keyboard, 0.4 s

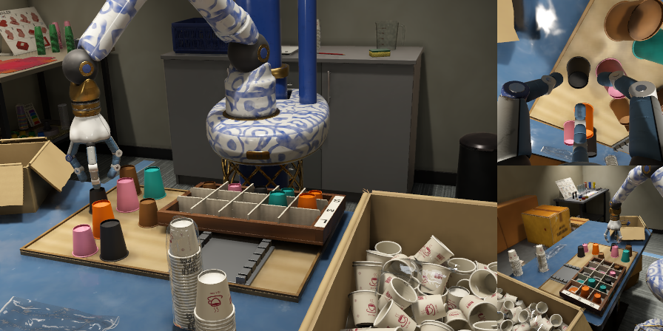R -364 453 1203, 0 100 0, 95 -1 -30, 54, tips 0 -35 147, 31 17 146, -31 18 146. Base. Camera 546, -1 34 94, 100 4 0

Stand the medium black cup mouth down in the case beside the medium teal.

> a3 f6 w1 x1
